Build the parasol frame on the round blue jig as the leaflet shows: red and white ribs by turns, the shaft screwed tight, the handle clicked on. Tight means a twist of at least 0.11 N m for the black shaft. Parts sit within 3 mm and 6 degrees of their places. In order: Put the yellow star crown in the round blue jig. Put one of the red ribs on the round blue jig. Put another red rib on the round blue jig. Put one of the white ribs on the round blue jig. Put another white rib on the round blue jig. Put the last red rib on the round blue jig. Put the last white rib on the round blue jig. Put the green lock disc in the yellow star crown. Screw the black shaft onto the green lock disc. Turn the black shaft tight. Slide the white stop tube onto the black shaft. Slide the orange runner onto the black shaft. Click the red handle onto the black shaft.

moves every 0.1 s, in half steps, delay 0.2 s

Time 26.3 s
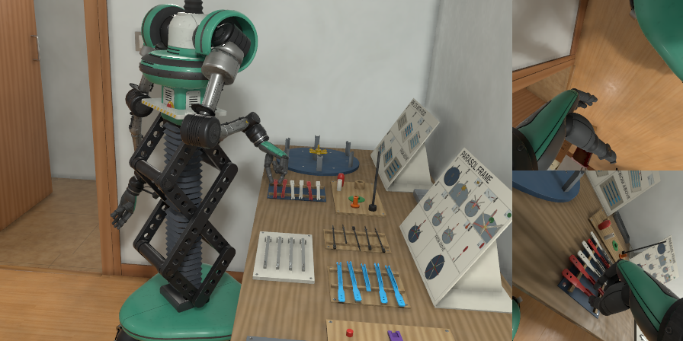C520 R524663673498594465600500495004t515533625i516561626m507543574r490540566l479539559e464605614 L362741743441552439500424435096t515512623i521394624m504394625r487393622l472396602e391613742

R500514500
R500504500
hold
hold
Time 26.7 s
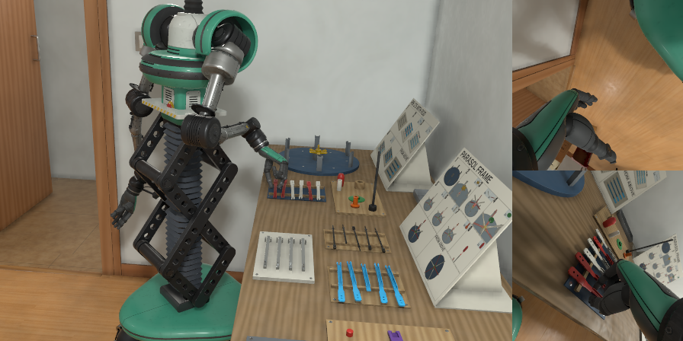C520 R524667673497594466600501494004t515533625i516561626m507543574r490540566l479539559e464605614 L362741743441552439500424435096t515512623i521394624m504394625r487393622l472396602e391613742

R500502500t500506500i501494500
hold
Rt500506500i501493500
R500494500t500503499i500495499
R509476496500496500500t501508497i501492496m500500498r500500498l500500499e512494488
R523454494500490500500i501491496m500500497r500500497l501500497
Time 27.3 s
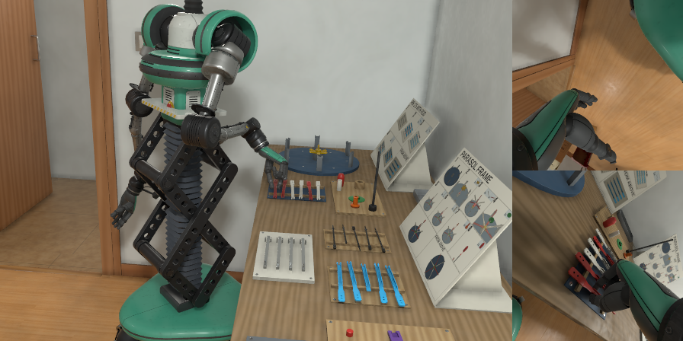C520 R524667673497594466600501494000t515536625i516558627m507543574r490540566l479539559e464605614 L362741743441552439500424435096t515512623i521394624m504394625r487393622l472396602e391613742

R553436505497478499500t501506498i501495498m500500497r500500497
R575430521496466500500i501496499m500500497r500500497l501500497
R591436544496456500500m500500497l500501498
R593448563496448500500t500505498i501494498m500500497r500501498e594516512
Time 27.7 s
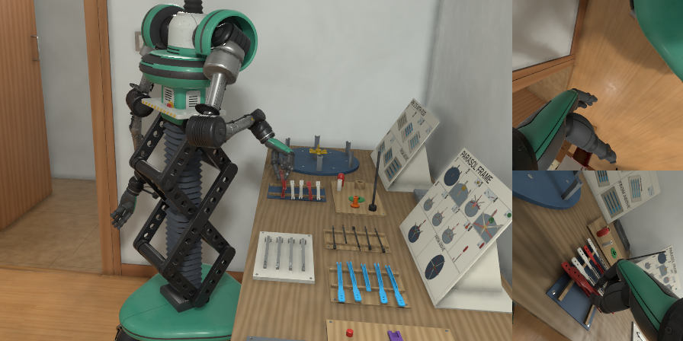C520 R532657673502594465600500506000t515536625i516557626m507543571r490540563l479539557e469604611 L362741743441552439500424435096t515512623i521394624m504394625r487393622l472396602e392613742

R588460576495444498500t500506498i501493498l500501499e599512519
R582468583497442497500t500507498i501492498m500501498r500501498l500501499
R577476586497440497500t501508498m500501498l500501498
R570484587498438496500t501509498i501491497m500500497r500501498
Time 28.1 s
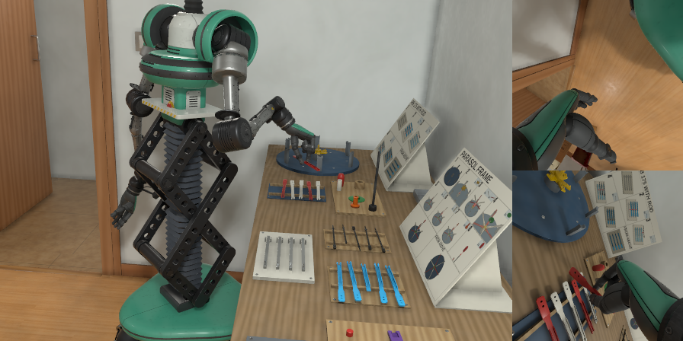C520 R552646687517592464590501543000t515536624i516557626m507544568r490541561l479540555e487607613 L363741743441552439500424435096t515512623i521394624m504394625r487393622l472396602e392613742

R566490586498438496500t501509497m500500497r499501498l500501498
R564492587498438496500m500500497r499501498
R562494588500438496500m500501498r500501498l500500498
R559498590500438496500
